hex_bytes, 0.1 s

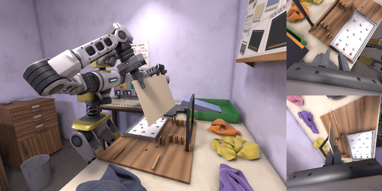R -10 77 583, 41 91 1, -80 35 48, 2. L 146 191 1043, 6 86 -50, -100 5 -3, 26. Base. Camera 401, -1 20 98, 100 4 0

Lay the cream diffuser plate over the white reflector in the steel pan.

6D883880E85F7D97B3FFF8427D18007E98BE890C2F800800800
